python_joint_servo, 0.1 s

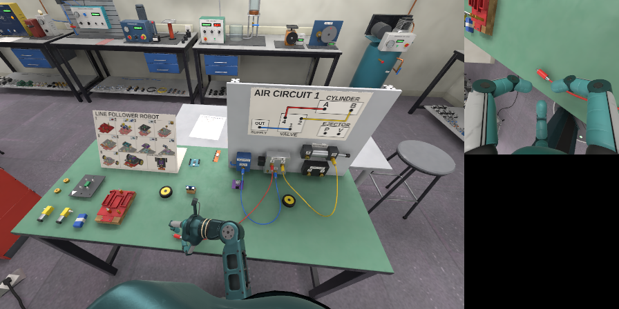R joints -48 -5 111 69 -73 112, 177 371 59, -25 53 -81, 34 -73 -59, 35, tips 0 -26 136, 22 13 137, -22 13 137. Torso joints 716. Base. Head 41 46. Camera 91 53 772, 53 45 -72, 65 -76 0
arm.servo_j([-0.833, -0.090, 1.937, 1.211, -1.273, 1.949])
arm.gripper.move(0.035)
arm.move_thumb(0.000, -0.026, 0.136)
arm.move_index(0.022, 0.013, 0.137)
arm.move_middle(-0.022, 0.013, 0.137)
torso.move(0.716)
base.move(0.000, 0.000, 0.000)
head.move(0.709, 0.800)

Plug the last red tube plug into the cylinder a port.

arm.servo_j([-0.862, -0.081, 1.893, 1.210, -1.234, 1.924])
